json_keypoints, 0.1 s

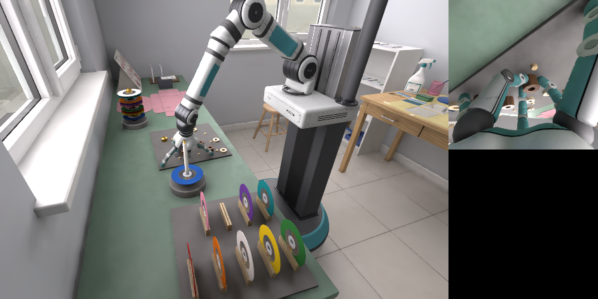R 594 -7 19, 3 -32 -95, 8 -94 32, 33, tips 0 2 140, 110 -36 130, 22 29 147, -22 28 147, -114 -37 127. Base. Camera 720 864 606, -29 -79 -54, -94 33 2
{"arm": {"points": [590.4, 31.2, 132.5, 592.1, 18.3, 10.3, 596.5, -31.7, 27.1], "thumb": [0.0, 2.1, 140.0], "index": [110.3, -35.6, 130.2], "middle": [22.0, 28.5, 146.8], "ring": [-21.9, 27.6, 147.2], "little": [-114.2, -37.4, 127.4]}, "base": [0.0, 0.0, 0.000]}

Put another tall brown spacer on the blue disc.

{"arm": {"points": [589.9, 31.3, 132.6, 592.2, 11.7, 12.7, 595.4, -24.5, 24.8], "thumb": [0.0, 3.1, 140.9], "index": [111.8, -36.0, 129.5], "middle": [15.0, 27.5, 145.8], "ring": [-14.9, 25.6, 146.2], "little": [-114.7, -36.9, 126.9]}, "base": [0.0, 0.1, 0.000]}
